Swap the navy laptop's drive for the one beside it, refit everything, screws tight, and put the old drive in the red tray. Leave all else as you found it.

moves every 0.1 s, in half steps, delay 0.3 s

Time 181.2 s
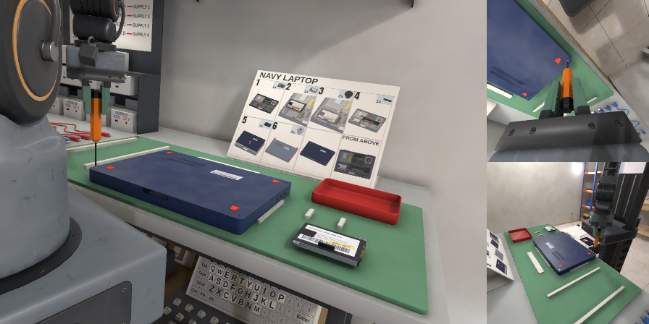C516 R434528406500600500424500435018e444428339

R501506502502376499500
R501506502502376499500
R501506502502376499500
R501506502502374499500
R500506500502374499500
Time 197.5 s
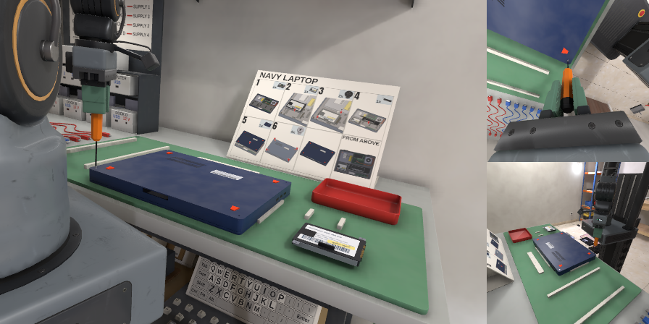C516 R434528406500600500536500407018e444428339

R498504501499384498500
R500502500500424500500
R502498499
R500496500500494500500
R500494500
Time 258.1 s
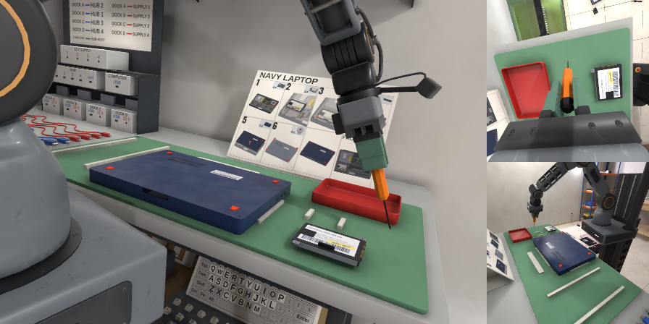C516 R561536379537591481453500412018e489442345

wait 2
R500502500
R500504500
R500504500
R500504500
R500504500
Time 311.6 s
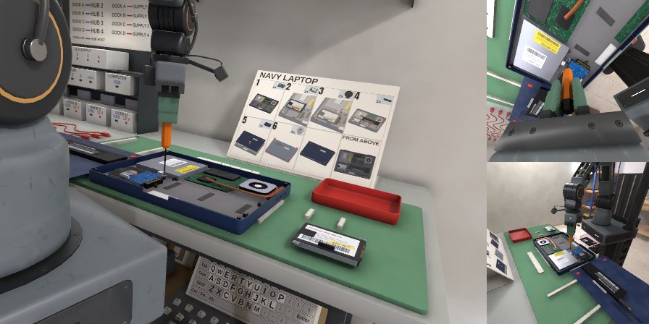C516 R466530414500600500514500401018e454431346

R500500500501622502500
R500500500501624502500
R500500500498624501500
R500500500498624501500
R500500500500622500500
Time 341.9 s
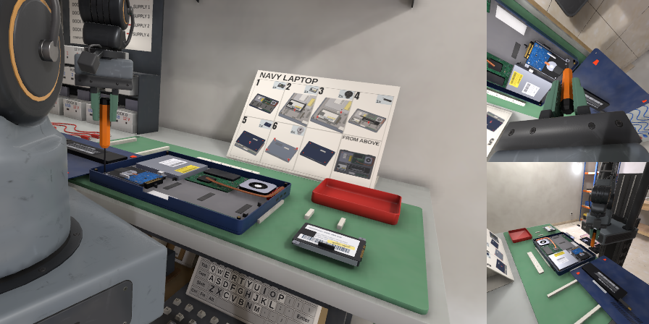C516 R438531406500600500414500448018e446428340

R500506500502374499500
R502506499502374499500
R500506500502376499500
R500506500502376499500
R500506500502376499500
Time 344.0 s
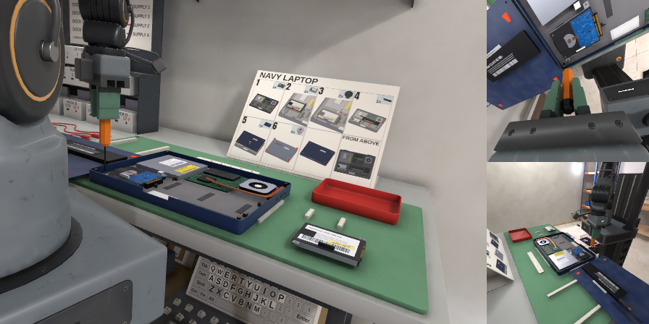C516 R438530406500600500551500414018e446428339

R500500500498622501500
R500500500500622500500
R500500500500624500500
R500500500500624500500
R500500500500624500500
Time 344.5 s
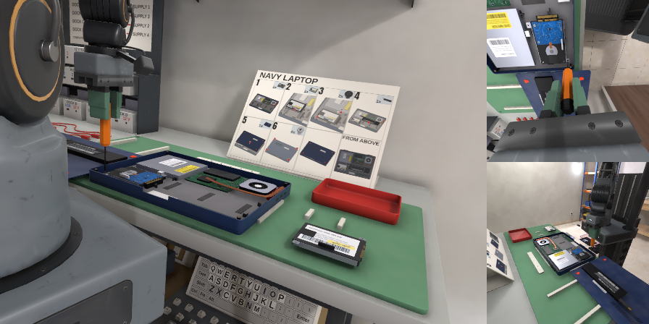C516 R438530406500600500445500416018e446428340

R500500500500622500500
R500498500501622502500
R502498499501624502500
R502500499500624500500
R500500500498622501500
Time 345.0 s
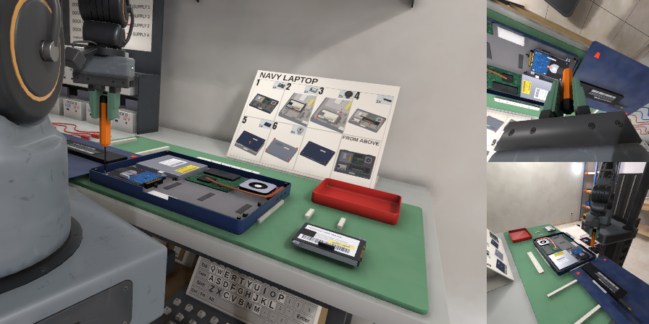C516 R438530406500600500401500513018e446428339

R498500501500622500500
R500500500500624500500
R499500498500624500500
R500500500501624502500
R500500500500622500500
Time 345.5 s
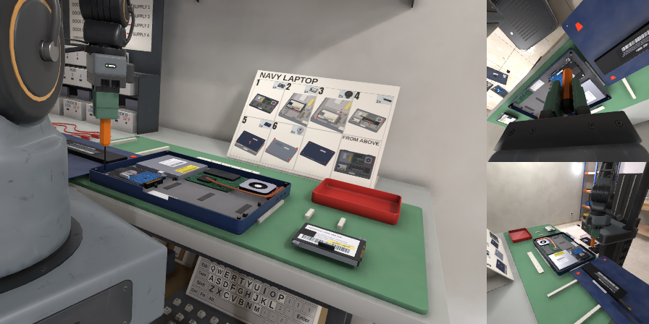C516 R438530406500600500469500595018e446428340

R500500500500622500500
R500500500500624500500
R500500500500616500500
R500504500500574500500
R500508500500520500500
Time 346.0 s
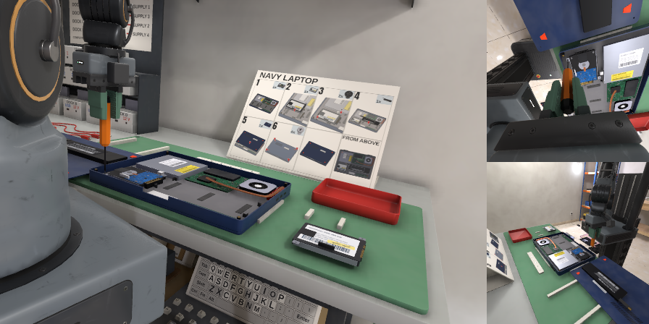C516 R438530406500600500572500570018e446428340

R500506500500454500500
R502504499500404500500
R502504499500382500500
R502506499500376500500
R500506500500376500500
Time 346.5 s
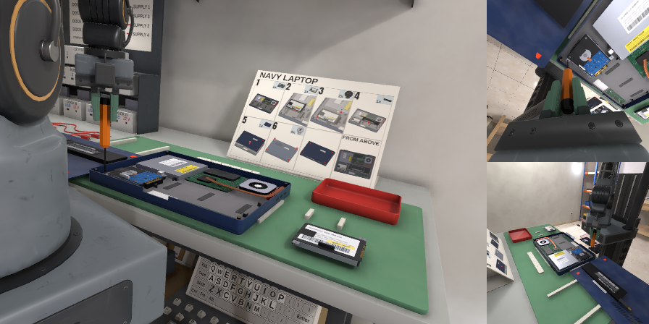C516 R438531406500600500585500553018e446428340

R500506500499376498500
R500506500501374497500
R502506499502374499500
R502506499500374500500
R502506499499376498500
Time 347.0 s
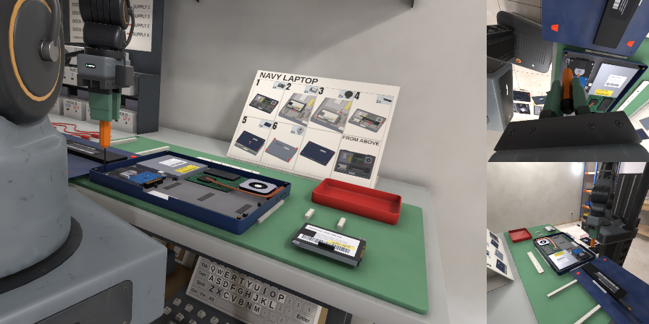C516 R438531406500600500490500600018e446428340

R500506500499376498500
R502506499500376500500
R502506499500374500500
R500506500501374497500
R500506500501376497500
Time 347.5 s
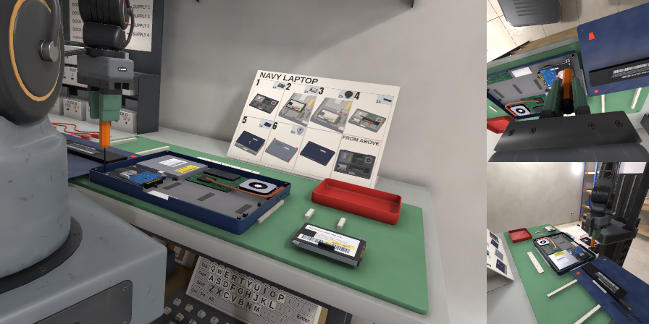C516 R438531406500600500406500534018e446428340

R500506500499376498500
R503506501500374500500
R502506499502374499500
R500506500502376499500
R500506500501376497500
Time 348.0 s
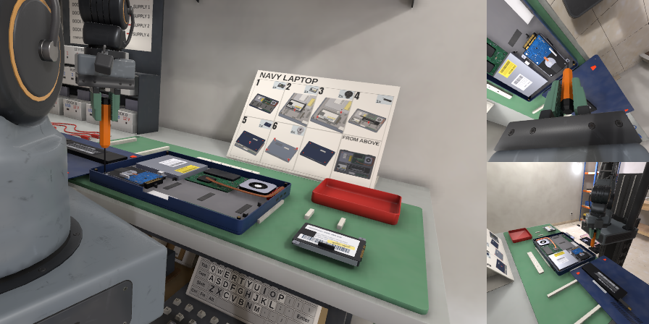C516 R438531406500600500428500430018e446428340

R500506500501374497500
R500506500502374499500
R502506499500374500500
R500506500500376500500
R500506500500376500500
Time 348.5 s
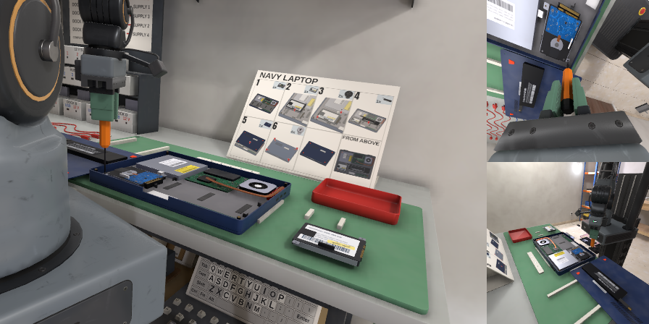C516 R438531406500600500532500405018e446428340

R500506500502382499500
R500506500500424500500
R500506500500470500500
hold
hold
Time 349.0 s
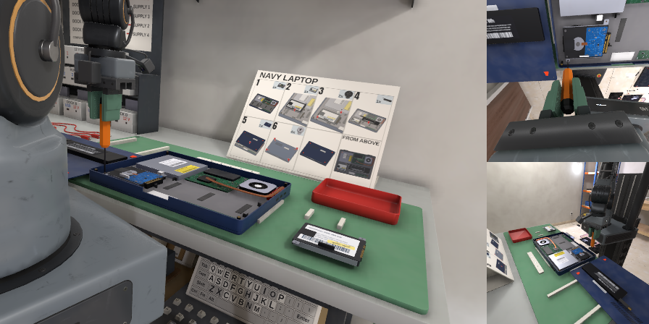C516 R438531406500600500598500482018e446428340

R502500499
R502494499500508500500
R500492500500550500500
R500494500500594500500
R500500500500618500500
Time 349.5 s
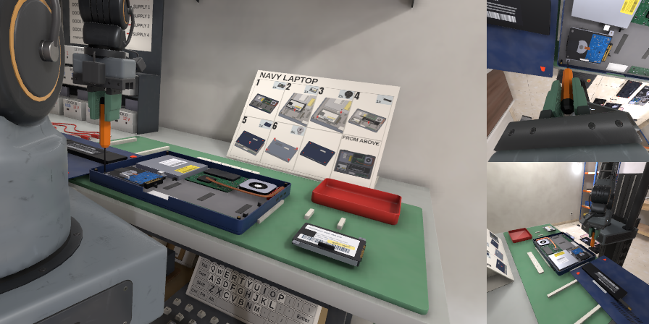C516 R438531406500600500599500485018e446428340

R500500500500622500500
R500500500500622500500
R500500500498624501500
R500500500498624501500
R501500502500622500500
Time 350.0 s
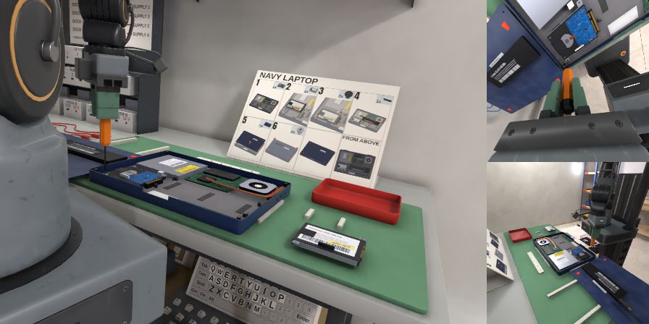C516 R438530406500600500541500409018e446428339

R500500500500622500500
R500500500500624500500
R500500500500624500500
R500500500500622500500
R502500499500622500500
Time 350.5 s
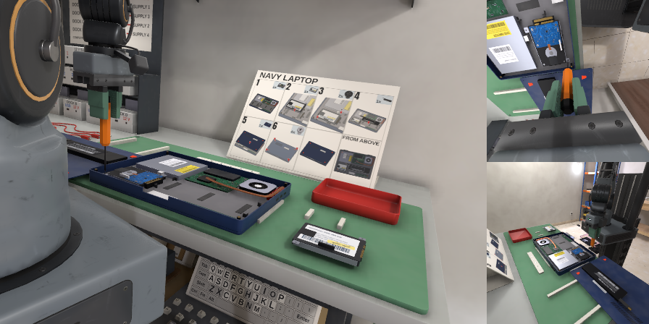C516 R438530406500600500436500423018e446428339

R502500499501624502500
R500498500501624502500
R500498500498622501500
R500500500498622501500
R500502500500624500500
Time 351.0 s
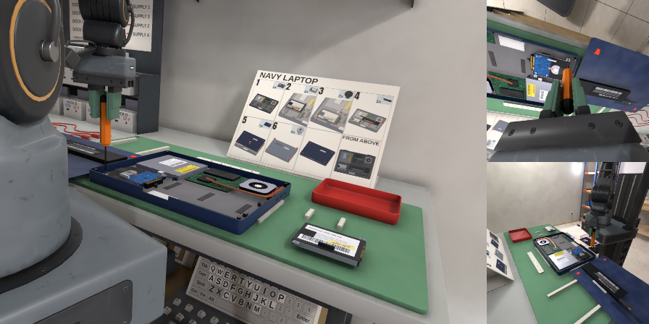C516 R438530406500600500403500524018e446428339

R499500498500624500500
R499498498500624500500
R500498500500622500500
R500500500500622500500
R500500500500624500500
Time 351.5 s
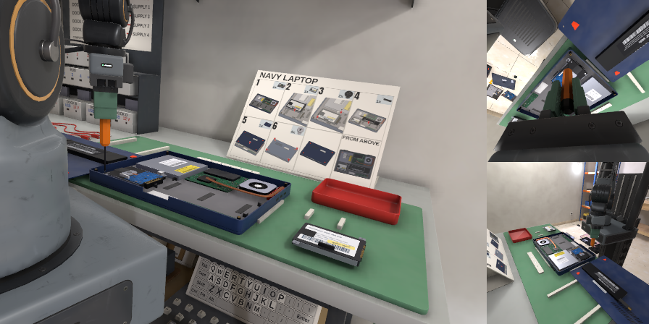C516 R438530405500600500480500598018e446428339

R500500500500624500500
R500500500500622500500
R500500500500614500500
R500504500500574500500
R500508500500520500500
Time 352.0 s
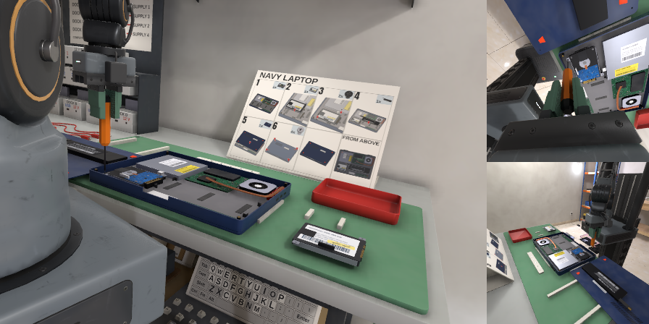C516 R438530406500600500579500561018e446428339

R500508500500456500500
R500504500500406500500
R500504500500382500500
R500504500500376500500
R500506500500374500500
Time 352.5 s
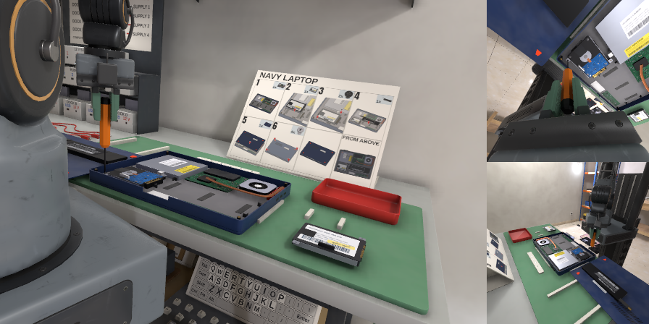C516 R438531406500600500579500562018e446428340

R502506499500374500500
R502506499500376500500
R502506499500376500500
R500506500500376500500
R500506500499376498500
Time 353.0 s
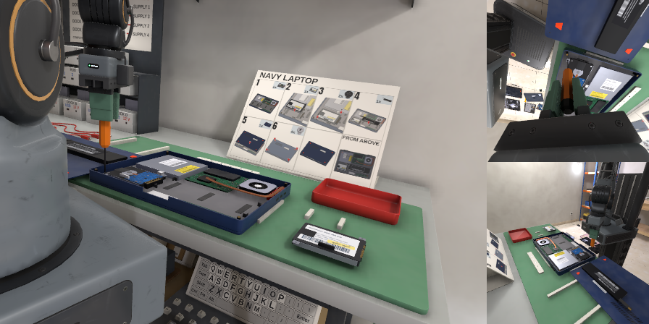C516 R438531406500600500479500598018e446428340

R500506500499376498500
R502506499500374500500
R502506499500374500500
R502506499499376498500
R500506500501376497500
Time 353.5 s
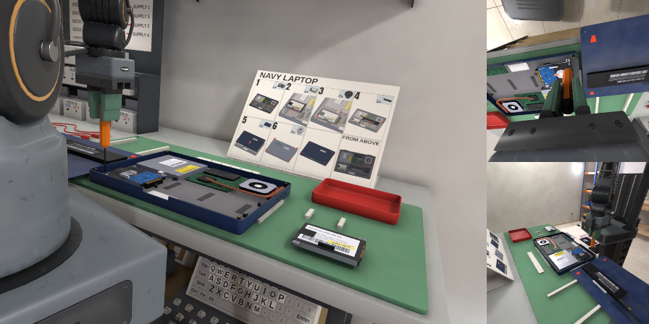C516 R438531406500600500403500523018e446428340

R502506499501374497500
R502506499502374499500
R500506500499376498500
R500506500499376498500
R500506500501376497500
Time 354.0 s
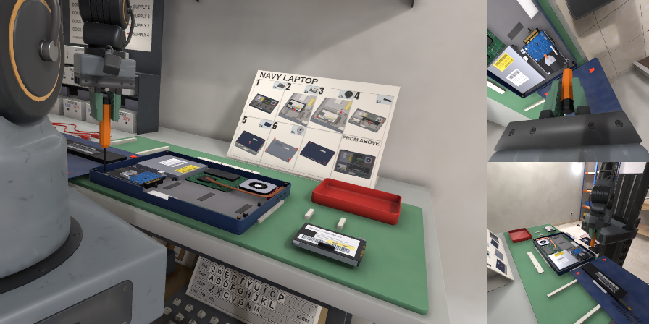C516 R438531406499600500437500422018e446428340

R502506499502376499500
R502506499500374500500
R501506502500374500500
R500506500502376499500
R500506500502376499500
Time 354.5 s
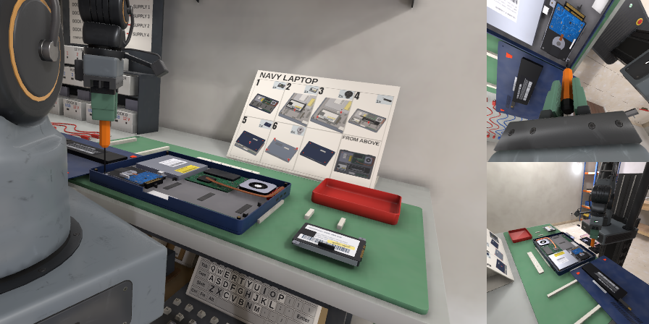C516 R438531406500600500542500409018e446428340

R500506500502384499500
R500506500500424500500
hold
R500506500500494500500
hold
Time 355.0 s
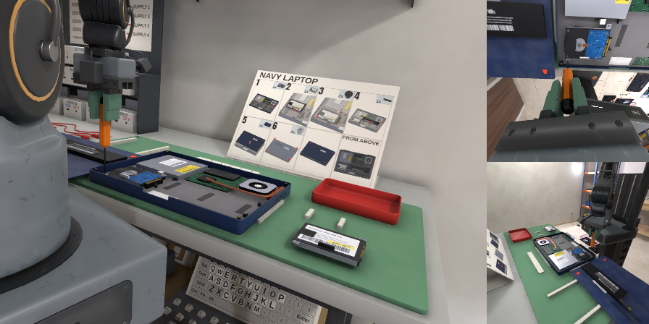C516 R438531406500600500599500484018e446428340

R500504500
R502498499
R502494499500508500500
R500492500500550500500
R500496500500594500500
R500500500500618500500
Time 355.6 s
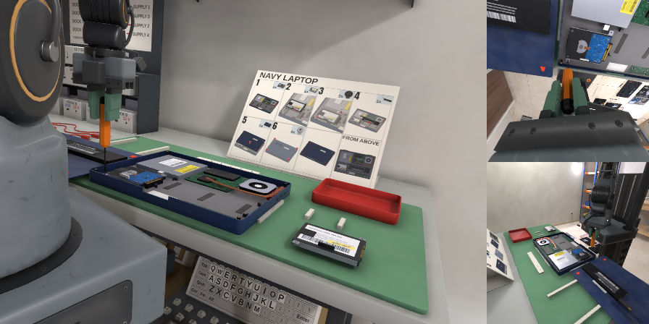C516 R438530406500600500599500485018e446428339

R500500500500622500500
R500500500500622500500
R500500500500622500500
R500500500500624500500
R500500500498624501500
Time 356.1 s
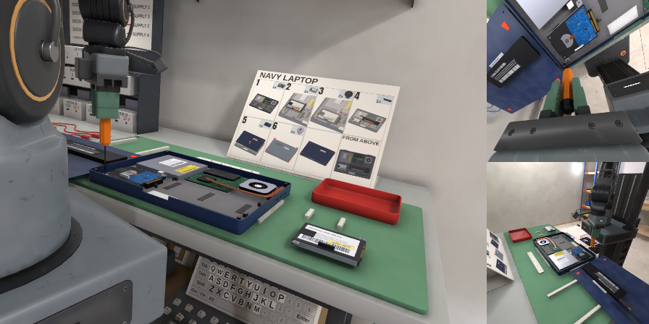C516 R438530406500600500541500409018e446428339

R500500500498622501500
R501500502500622500500
R500498500500624500500
R500498500500624500500
R502500499500624500500
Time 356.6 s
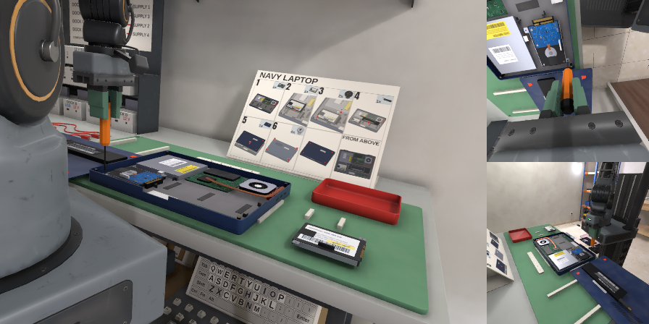C516 R438530406500600500436500423018e446428339

R502500499500622500500
R500500500501622502500
R500500500501624502500
R500500500500624500500
R500500500500624500500
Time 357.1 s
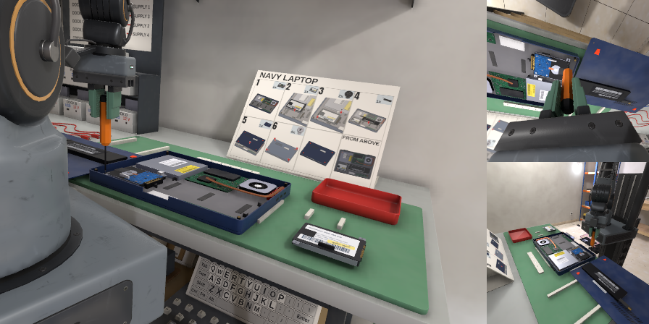C516 R438530406500600500403500524018e446428339

R500500500500622500500
R500500500498622501500
R500500500501624502500
R500500500500624500500
R499498498500622500500
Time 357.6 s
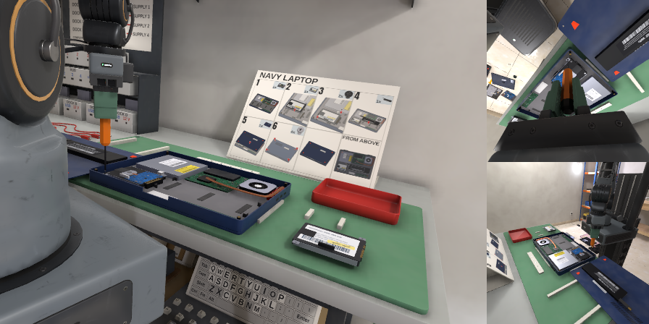C516 R438530406500600500479500598018e446428339

R500500500500622500500
R500500500500624500500
R500500500500616500500
R500504500500574500500
R500508500500520500500
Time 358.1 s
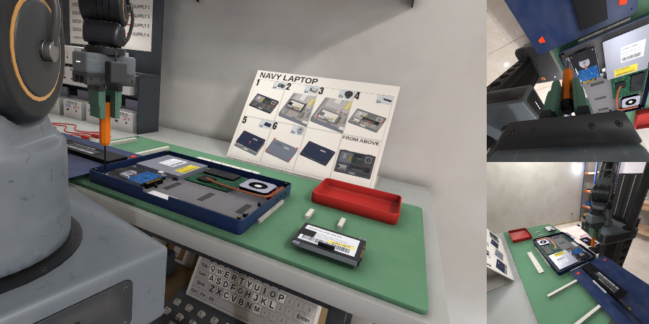C516 R438530406500600500579500561018e446428339

R500508500500454500500
R500504500500406500500
R500504500500382500500
R500504500500376500500
R502504499500374500500
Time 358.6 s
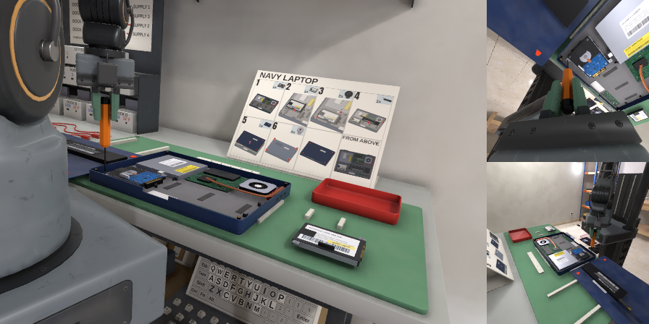C516 R438531406500600500579500562018e446428340

R502506499500374500500
R502506499500374500500
R500506500499376498500
R500506500499376498500
R502504499500374500500
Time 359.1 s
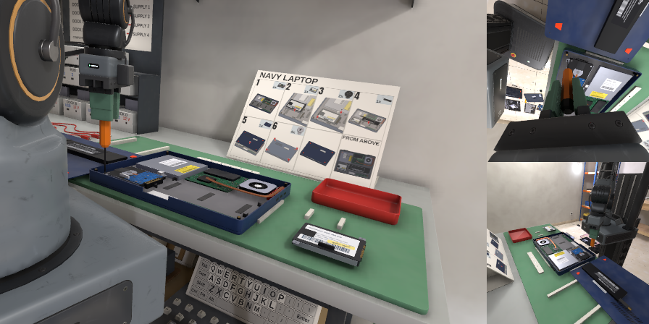C516 R438531406500600500479500598018e446428340

R502504499500374500500
R502506499501374497500
R500506500501374497500
R502506499501374497500
R502504499499376498500
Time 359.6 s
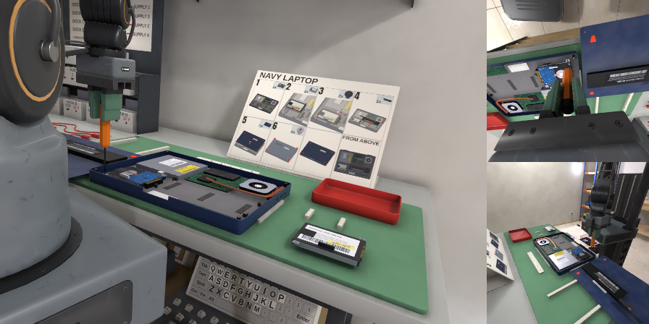C516 R438531406500600500403500524018e446428340

R500504500499376498500
R500504500499374498500
R502504499502374499500
R502506499502374499500
R501506502500376500500
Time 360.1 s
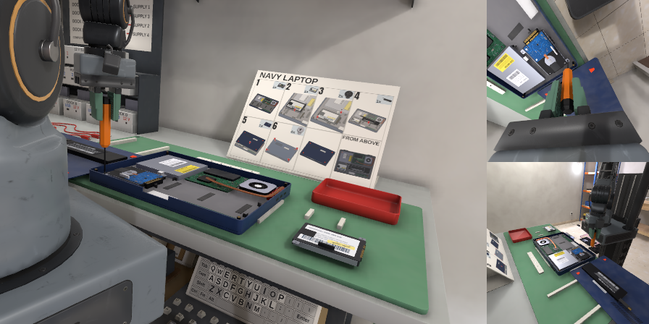C516 R438531406500600500437500423018e446428340

R501504502499376498500
R500504500502374499500
R500504500502374499500
R500504500502374499500
R500506500502376499500
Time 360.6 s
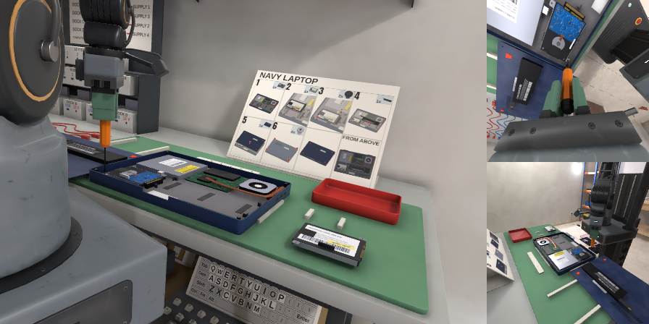C516 R438531406500600500542500409018e446428340

R500506500502384499500
R500506500500424500500
R500506500500468500500
hold
hold
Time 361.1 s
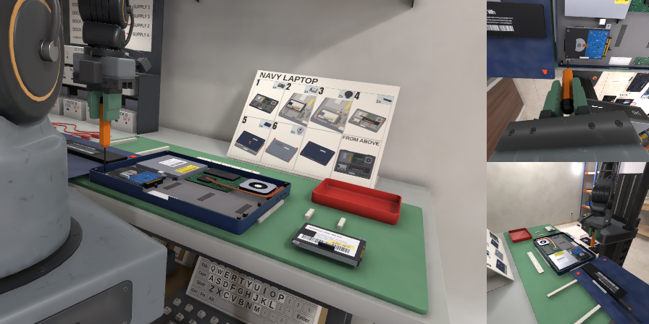C516 R438531406500600500599500484018e446428340

R500498500
R500494500500508500500
R502492499500550500500
R502496499500594500500
R501500502498618501500
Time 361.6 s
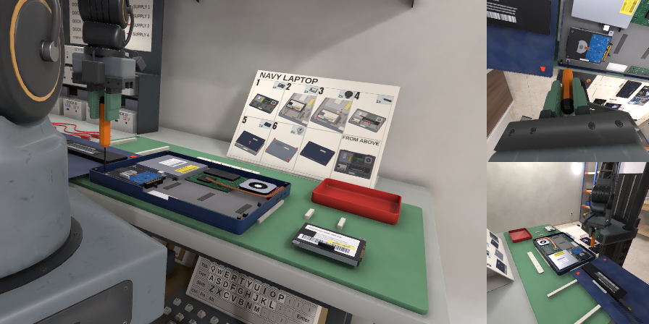C516 R438530406500600500599500485018e446428339

R500500500498622501500
R500500500500624500500
R500500500500624500500
R500500500500622500500
R500500500500622500500
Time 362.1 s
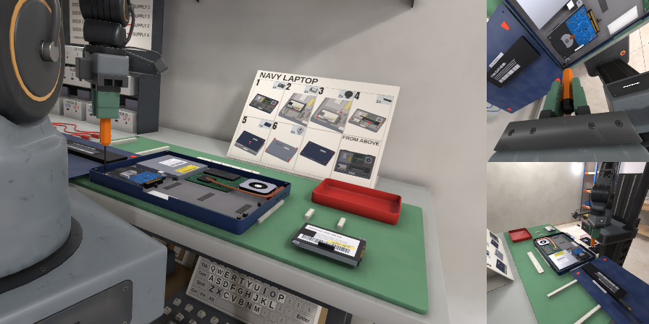C516 R438530406500600500541500409018e446428339

R500498500500622500500
R500498500500624500500
R500500500500624500500
R500500500500622500500
R500500500499622503500
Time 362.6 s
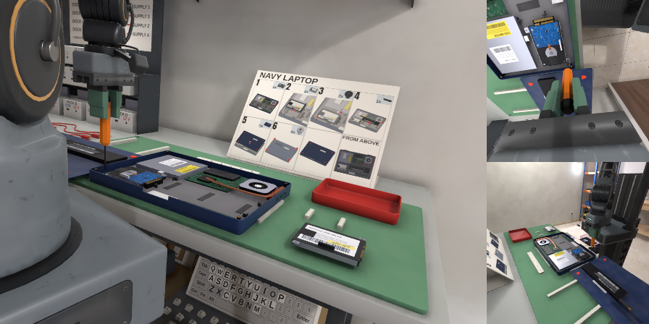C516 R438530406500600500436500423018e446428339

R500500500501616502500
R502504499500574500500
R500508500500520500500
R500508500500456500500
R500504500500406500500
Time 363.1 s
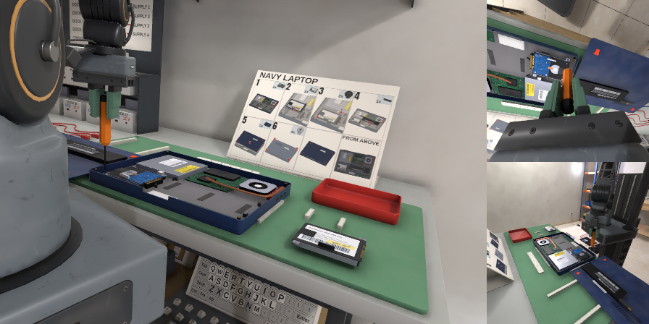C516 R438530406500600500401500510018e446428339

R500504500500380500500
R500504500500376500500
R500504500500376500500
R500506500502376499500
R500506500502374499500
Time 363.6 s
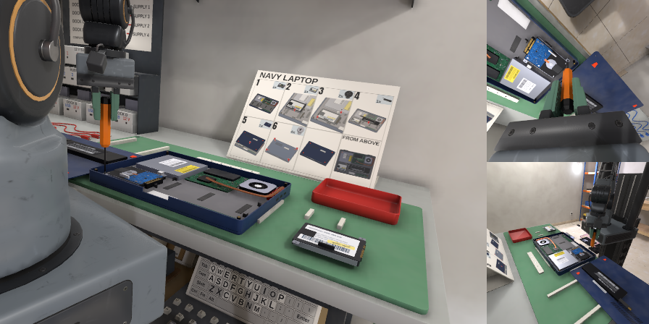C516 R438531406500600500421500439018e446428340

R500506500502374499500
R500506500502374499500
R500504500502376499500
R500504500502376499500
R500504500500374500500
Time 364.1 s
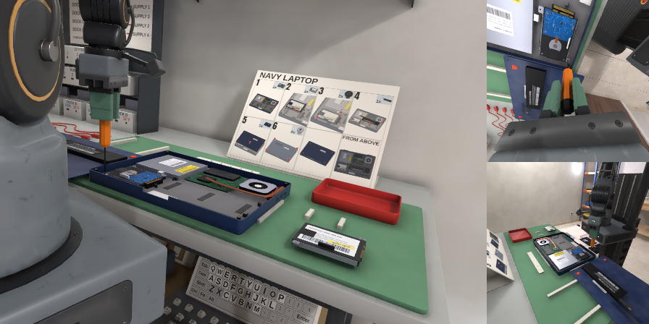C516 R438531406500600500521500402018e446428340

R500504500500374500500
R500504500500384500500
R500502500502426499500
R500498500500470500500
R500496500
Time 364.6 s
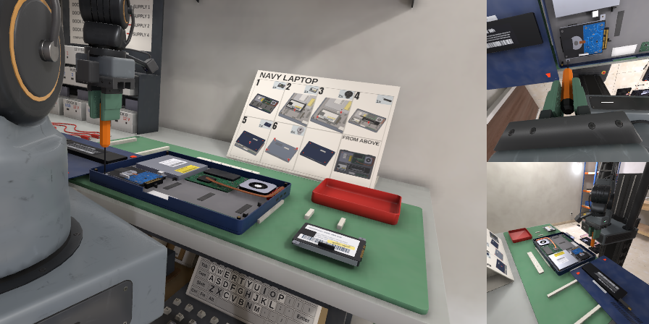C516 R438531406500600500597500474018e446428340

R502494499
R502492499
R500492500
R500490500
R500488500
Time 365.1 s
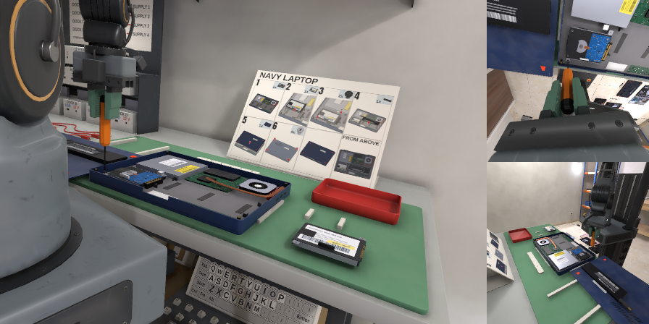C516 R438530406500600500599500487018e446428339

hold
hold
hold
R511486515500538500500
R520474528500576500500
